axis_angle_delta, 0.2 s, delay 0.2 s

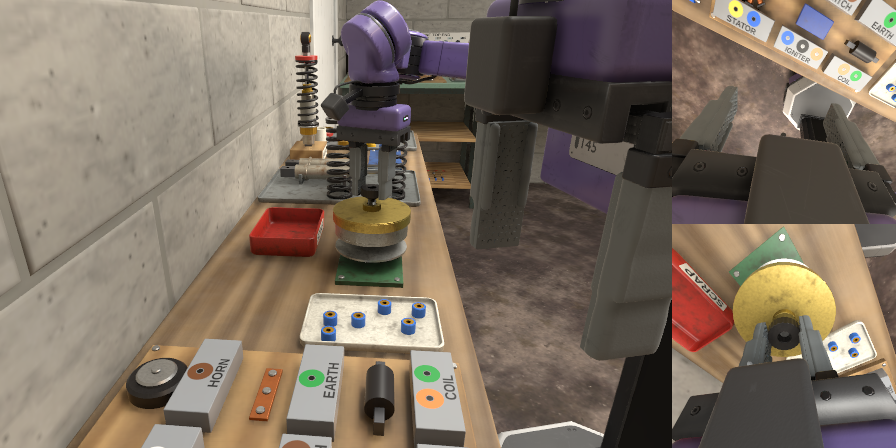R 418 -143 127, 0 0 -100, -77 63 0, 32. L 451 329 241, 0 1 -100, 0 -100 -1, 94. Base. Camera 592 517 352, -16 -91 -38, -98 18 -1

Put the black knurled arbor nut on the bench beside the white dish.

right position: 0.0 0.0 0.2; rotation: 0.00 0.00 1.00 11.5; gripper: 0.0
left position: 0.0 0.0 0.0
base: 0.0 0.0 0.0
